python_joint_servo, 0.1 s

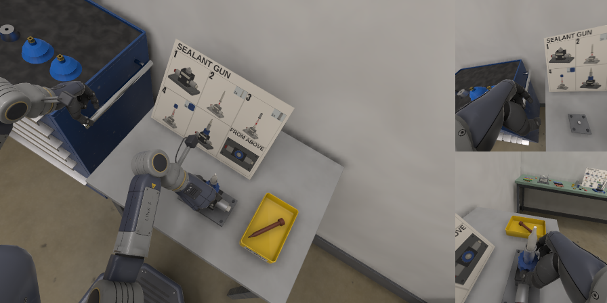R joints -77 42 56 71 -80 -97 130, 472 -35 118, 47 -9 -88, -19 -98 0, 26, tips 17 18 124, 15 73 125, 7 45 63, -10 43 56, -22 42 51. L joints 90 41 -69 121 44 -85 38, 434 327 239, 15 -31 -94, -91 -42 -1, 21, tips 15 -22 124, 15 -73 125, 6 -43 74, -10 -40 66, -21 -39 59. Torso joints 711. Base. Camera 174 -118 959, 45 11 -88, 50 -85 15
right.servo_j([-1.339, 0.741, 0.982, 1.241, -1.394, -1.690, 2.261])
right.gripper.move(0.026)
right.move_thumb(0.017, 0.018, 0.124)
right.move_index(0.015, 0.073, 0.125)
right.move_middle(0.007, 0.045, 0.063)
right.move_ring(-0.010, 0.043, 0.056)
right.move_little(-0.022, 0.042, 0.051)
left.servo_j([1.562, 0.720, -1.204, 2.111, 0.768, -1.477, 0.666])
left.gripper.move(0.021)
left.move_thumb(0.015, -0.022, 0.124)
left.move_index(0.015, -0.073, 0.125)
left.move_middle(0.006, -0.043, 0.074)
left.move_ring(-0.010, -0.040, 0.066)
left.move_little(-0.021, -0.039, 0.059)
torso.move(0.711)
base.move(0.000, 0.000, 0.000)

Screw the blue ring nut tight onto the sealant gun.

right.servo_j([-1.150, 0.927, 1.001, 0.935, -1.469, -1.861, 2.622])
right.gripper.move(0.011)
right.move_thumb(0.019, 0.041, 0.119)
right.move_index(0.018, 0.053, 0.120)
right.move_ring(-0.011, 0.044, 0.055)
right.move_little(-0.022, 0.042, 0.050)
left.servo_j([1.560, 0.721, -1.204, 2.113, 0.768, -1.478, 0.669])
left.move_index(0.015, -0.072, 0.125)
